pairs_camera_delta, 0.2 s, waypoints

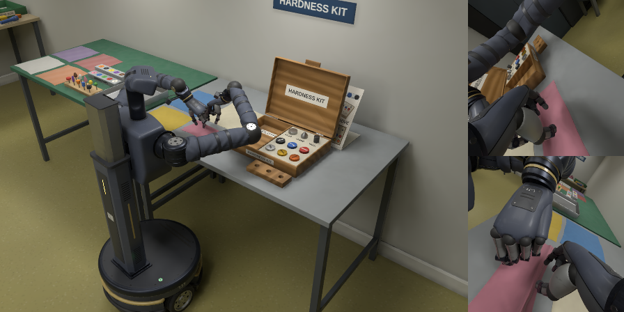R -110 -184 2222, -13 90 41, -74 -36 56, 21, tips 15 22 124, 15 73 126, 6 43 74, -10 40 66, -21 39 60. L -171 -157 2181, 14 74 66, -79 -32 53, 21, tips 15 -22 124, 16 -72 125, 6 -44 74, -10 -40 66, -22 -39 60. Base. Camera 1123, -1 -84 -55

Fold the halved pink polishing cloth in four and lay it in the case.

R: position x=-6 y=+14 z=+15 rotation rx=-0.3 ry=-1.4 rz=-0.6 grip=-1 thumb thumb_x=+0 thumb_y=+0 thumb_z=+0 index index_x=+0 index_y=-1 index_z=-1 middle middle_x=+0 middle_y=+0 middle_z=+0 ring ring_x=+0 ring_y=+0 ring_z=+0 little little_x=+0 little_y=+0 little_z=+0 | L: position x=+6 y=+19 z=+8 rotation rx=+0.1 ry=+1.9 rz=+0.7 grip=+1 thumb thumb_x=+0 thumb_y=+0 thumb_z=+0 index index_x=+0 index_y=+0 index_z=+0 middle middle_x=+0 middle_y=+0 middle_z=+0 ring ring_x=+1 ring_y=+0 ring_z=+0 little little_x=+0 little_y=+0 little_z=+0 | base forward=+0 left=+0 turn_left=+0.0
